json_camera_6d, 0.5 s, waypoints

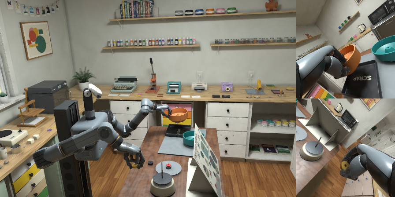R -61 320 1213, 16 96 23, 99 -14 -8, 22, tips 16 26 124, 25 65 124, 6 63 124, -14 43 56. L 169 141 2025, 50 78 37, -83 55 -4, 0, tips 17 -38 123, 24 -53 124, 6 -51 123, -13 -55 120. Base. Camera 943, -5 -95 -31
{"right": {"position": [-0.061, 0.320, 1.213], "rotation": [0.043, -0.240, 0.970, 0.986, -0.144, -0.080], "gripper": 0.022, "thumb": [0.016, 0.026, 0.124], "index": [0.025, 0.065, 0.124], "middle": [0.006, 0.063, 0.124], "ring": [-0.014, 0.043, 0.056]}, "left": {"position": [0.169, 0.141, 2.025], "rotation": [0.236, 0.290, -0.927, -0.833, 0.552, -0.039], "gripper": 0.000, "thumb": [0.017, -0.038, 0.123], "index": [0.024, -0.053, 0.124], "middle": [0.006, -0.051, 0.123], "ring": [-0.013, -0.055, 0.120]}, "base": [0.000, 0.000, 0.000]}

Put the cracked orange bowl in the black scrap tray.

{"right": {"position": [-0.062, 0.320, 1.213], "rotation": [0.043, -0.239, 0.970, 0.986, -0.144, -0.080], "gripper": 0.008, "thumb": [0.018, 0.042, 0.120], "index": [0.024, 0.055, 0.121], "middle": [0.006, 0.058, 0.122], "ring": [-0.013, 0.043, 0.056]}, "left": {"position": [0.170, 0.156, 2.036], "rotation": [0.251, 0.286, -0.925, -0.824, 0.564, -0.049], "gripper": 0.000, "thumb": [0.024, -0.077, 0.100], "index": [0.022, -0.029, 0.112], "middle": [0.006, -0.041, 0.118], "ring": [-0.013, -0.051, 0.118]}, "base": [0.000, 0.000, 0.000]}
